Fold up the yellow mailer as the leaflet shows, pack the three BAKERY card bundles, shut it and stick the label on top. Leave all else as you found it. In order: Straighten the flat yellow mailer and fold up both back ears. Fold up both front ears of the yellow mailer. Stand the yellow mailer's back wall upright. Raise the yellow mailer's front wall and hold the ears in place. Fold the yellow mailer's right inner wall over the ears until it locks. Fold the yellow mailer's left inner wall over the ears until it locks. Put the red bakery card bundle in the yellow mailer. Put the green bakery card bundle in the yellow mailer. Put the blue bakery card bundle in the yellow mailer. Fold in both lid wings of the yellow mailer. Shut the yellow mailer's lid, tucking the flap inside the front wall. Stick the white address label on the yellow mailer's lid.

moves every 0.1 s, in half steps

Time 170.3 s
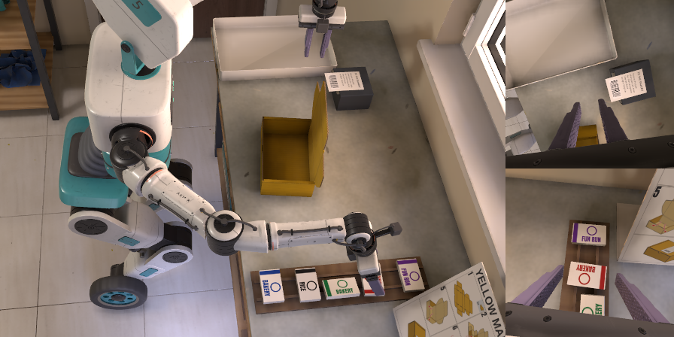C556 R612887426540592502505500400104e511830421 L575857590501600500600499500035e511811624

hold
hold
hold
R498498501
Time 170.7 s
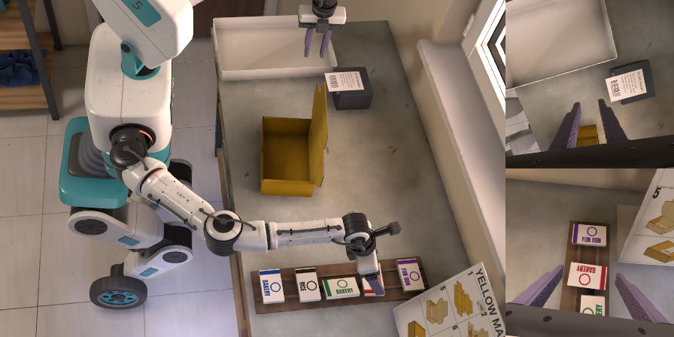C556 R613886426541591502505500400104e510830421 L575857589501600500600499500035e511811624

hold
L501500502
hold
L500500500
hold
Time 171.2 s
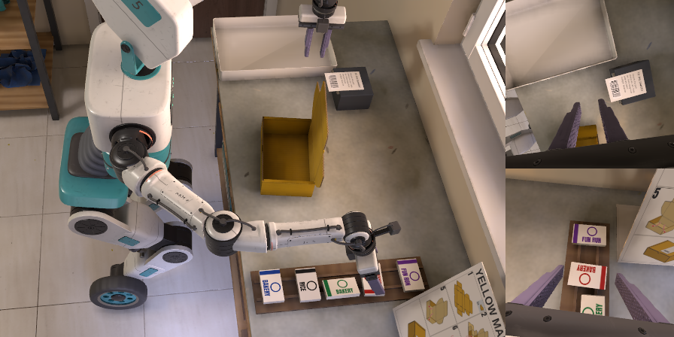C556 R612886426541591502505500400104e510829421 L575857590501600500600499500035e511811624

R501514502
R503538503
R503550503
R503546503
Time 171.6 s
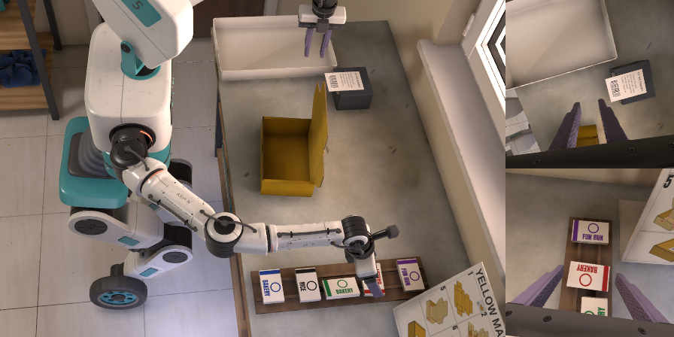C556 R613893426540591502505500400104e510832421 L575857590501600500600499500035e511811624

R501534502
R500524500
R499512498500500500481
R499506498
